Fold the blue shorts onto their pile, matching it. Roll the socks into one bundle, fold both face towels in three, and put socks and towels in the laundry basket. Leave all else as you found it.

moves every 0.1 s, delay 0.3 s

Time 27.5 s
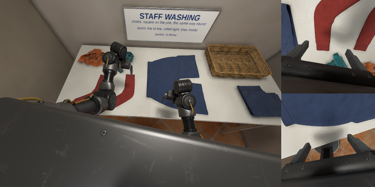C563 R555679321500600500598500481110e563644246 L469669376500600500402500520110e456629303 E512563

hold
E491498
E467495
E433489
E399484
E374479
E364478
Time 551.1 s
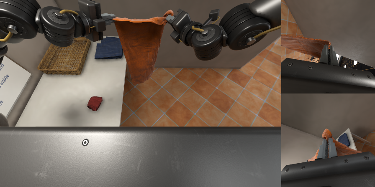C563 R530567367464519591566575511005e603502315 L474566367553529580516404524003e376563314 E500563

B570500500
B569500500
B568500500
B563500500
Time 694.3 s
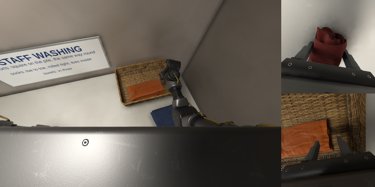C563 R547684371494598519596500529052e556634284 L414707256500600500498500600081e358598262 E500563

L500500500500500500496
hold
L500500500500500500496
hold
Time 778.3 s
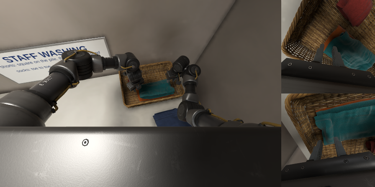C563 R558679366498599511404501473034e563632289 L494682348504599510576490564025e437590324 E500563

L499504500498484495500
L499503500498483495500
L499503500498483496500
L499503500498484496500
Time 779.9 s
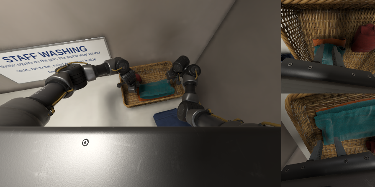C563 R558679366498599511404501473034e562632289 L492687348519598507496493600025e426602317 E500563

L499502500498490497500
L499501499499495499500
hold
L501500500
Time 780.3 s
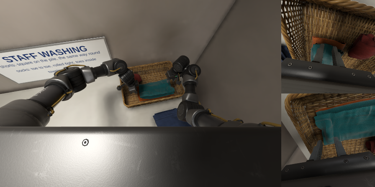C563 R558679366498599511404501473034e562632289 L492688348523597507475499597025e424605315 E500563

hold
R500497500501501500510 L500495500500501500512
R501491499502501499500 L498486499501500501500
R502487499503501499520 L496479499502500501517
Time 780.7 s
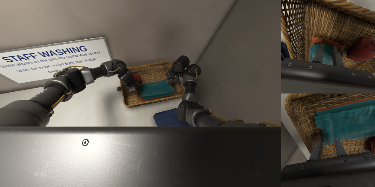C563 R558679366498599511404501473034e562632289 L492688348523597507473500596025e424605315 E500563

R503484498504501499500 L495476499503500502500
R504485498504502499509 L494477498503500502510
R504485498504502498500 L493478498503500502500
R505486499504503498508 L492478499503500502509e490486506
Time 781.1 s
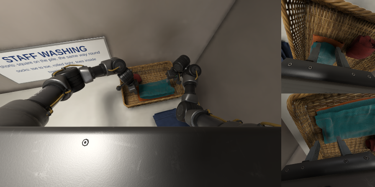C563 R559675365499599514403502475054e560633288 L491683348522597509473498596047e422602316 E500563

R505485499504503499500 L491478499503500502500e491480509
R505486498504503500507 L490479498503500503508e490476511
R506486498504503500500 L489480498504500503500e490474511
R506487498504503499507 L487480498504500503509e489474510
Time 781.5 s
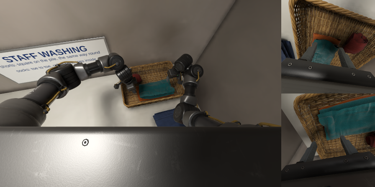C563 R561670365501598520403506478072e557633286 L489674347520597513473493596066e418597319 E500563

R507486498505503499500 L484480498504500503500e488473509
R507487497505503500507e497503493 L482481498504501503507e487472508
R508486497505503500500 L480481497505502503500e486470507
R509487497505504500506 L478481497505502503507e486471505
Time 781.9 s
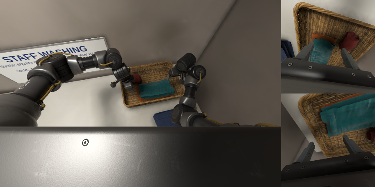C563 R563664364502597525402507482086e554634284 L484666347516597518473487595083e414587322 E500563

R510487497505504500500 L476481497505502504500e486470505
R511487497505504501506 L473482498505502504507e485472502
R511487498505504501500 L472483497505503505500e485470502
R511488497505505501505 L469483497506503505506e483470500
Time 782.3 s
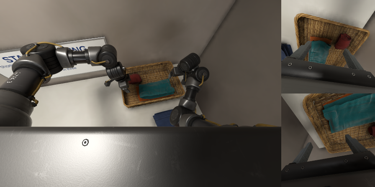C563 R566659363504595532401508487099e553635281 L476659345513596524476479595097e408576325 E500563

R511488497506505501500e501505492 L469483497506502505500
R510490497505504501500e503505492 L474486497505502504500
Re504503495 L486493498
hold
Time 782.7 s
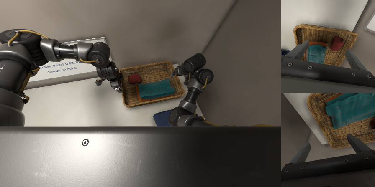C563 R570654362504592538400507494110e551636280 L465653344508595531481470594110e401565324 E500563

hold
hold
hold
Re505502497
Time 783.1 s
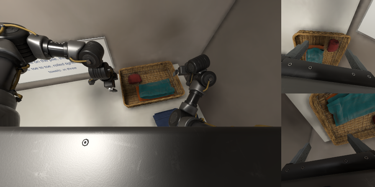C563 R572652362505591541400507496110e552637279 L460650344506594534483467593110e399564324 E500563

Re510505494
Re513506492
hold
Re506502496
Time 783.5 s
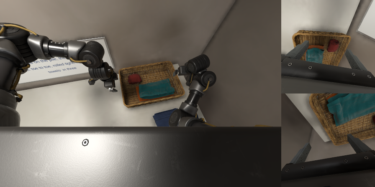C563 R572652362505591541400507496110e554637277 L460650344505594534483467593110e399564324 E500563

hold
hold
hold
B499500500
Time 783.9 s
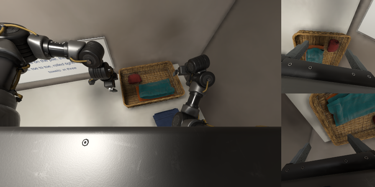C563 R572652362505591541400507496110e557638276 L460650344505594534483467593110e399564324 E500563

B492500502
B480500504
B466500506
B455500507
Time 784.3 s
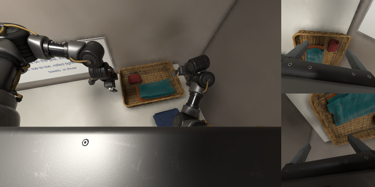C563 R572653361505591541400507496110e557638275 L460650343505594534483467593110e399564323 E500563

B446500509
B439500511
B435500513
R500500501 B434499515
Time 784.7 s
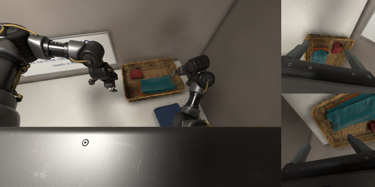C563 R572652362505591541400507496110e557638275 L460650344505594534483467593110e399564324 E500563

B435499515
B439499513
B445500510
B455500509
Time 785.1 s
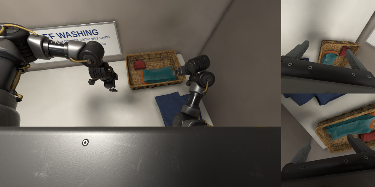C563 R572652362505591541400507496110e557638276 L460650344505594534483467593110e399564324 E500563

B465500508
B478500506
B491500503
hold
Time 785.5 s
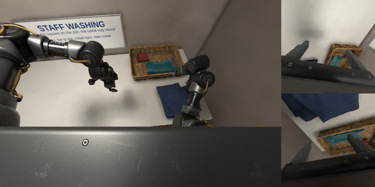C563 R572652362505591541400507496110e556639277 L460650344505594535483467593110e399564325 E500563

hold
hold
hold
hold
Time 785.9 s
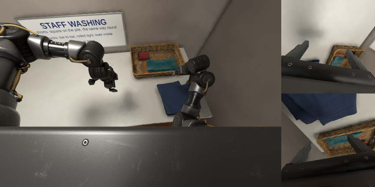C563 R572652362505591541400507496110e557638275 L460650344505594534483467593110e399564323 E500563

hold
hold
hold
hold
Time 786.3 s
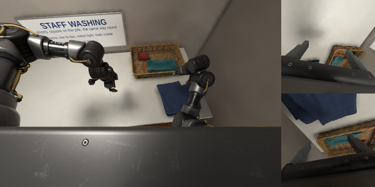C563 R572652362505591541400507496110e557638276 L460650344505594534483467593110e399564324 E500563

hold
hold
hold
hold
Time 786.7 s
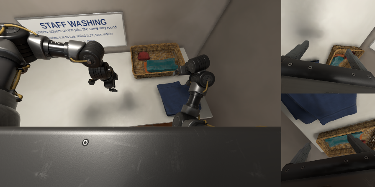C563 R572652362505591541400507496110e557638276 L460650344505594534483467593110e399564324 E500563

hold
hold
hold
hold
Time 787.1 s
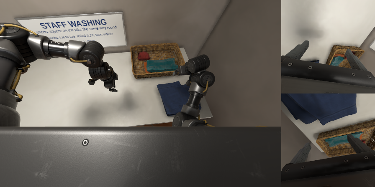C563 R572652362505591541400507496110e557638276 L460650344505594534483467593110e399564324 E500563

hold
hold
hold
hold
hold
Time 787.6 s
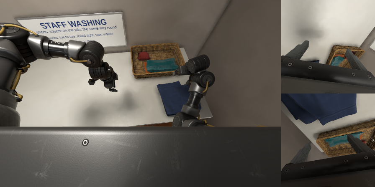C563 R572652362505591541400507496110e557638276 L460650344505594534483467593110e399564324 E500563

hold
hold
hold
hold
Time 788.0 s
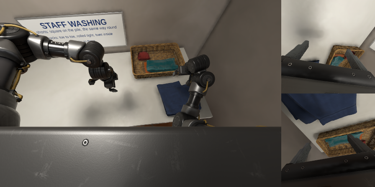C563 R572652362505591541400507496110e557638276 L460650344505594534483467593110e399564324 E500563

done
